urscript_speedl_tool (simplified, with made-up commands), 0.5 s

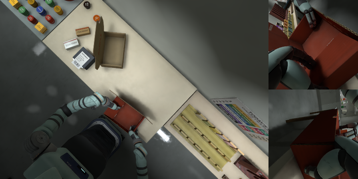R 1 1280 -187, 29 84 46, -79 -6 60, 4, tips 10 30 103, 19 46 104, 4 47 104. L -150 1236 -15, 3 99 14, -86 -4 51, 51, tips 13 -8 105, 17 -71 106, 4 -72 105. Base. Camera 2084, 0 100 8, 100 0 0

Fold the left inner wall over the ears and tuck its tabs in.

right: speedl(in_tool([0.000, 0.000, 0.000, 0.00, 0.00, 0.00]), a=5)
right: rq_move(255)
right: set_thumb([0.000, 0.000, 0.000])
right: set_index([0.000, 0.000, 0.000])
right: set_middle([0.000, 0.000, 0.000])
left: speedl(in_tool([-0.001, 0.000, 0.027, -0.15, -0.15, 0.16]), a=5)
left: rq_move(216)
left: set_thumb([0.004, -0.049, -0.012])
left: set_index([0.000, 0.030, -0.006])
left: set_middle([0.001, 0.015, -0.003])
set_base([0.000, 0.000, 0.000])
